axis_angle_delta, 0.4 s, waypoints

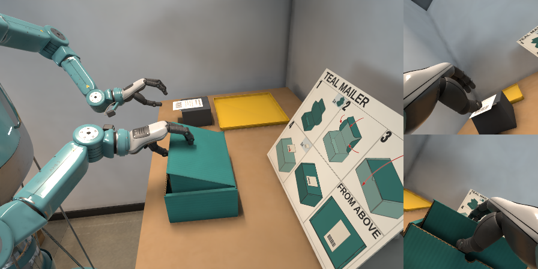R 534 17 120, 63 22 -75, 78 -13 61, 51, tips 16 12 124, 21 77 125, 4 80 125. L 507 345 129, 83 -2 -56, -56 -16 -81, 31, tips 15 -24 124, 21 -69 125, 4 -69 125. Base. Camera 516 -589 512, 11 85 -52, 98 -19 -9

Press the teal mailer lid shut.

right position: 0.0 0.0 -0.2; rotation: 0.34 0.94 0.04 0.2; gripper: 3.7; thumb: 0.0 0.4 0.0; index: 0.0 -0.1 0.0; middle: 0.0 -0.3 -0.1
left position: -0.3 2.7 -0.2; rotation: 0.98 -0.03 -0.18 8.2; gripper: 3.0; thumb: 0.0 0.0 0.0; index: 0.0 -0.1 0.0; middle: 0.0 0.0 0.0
base: 0.0 0.1 0.0
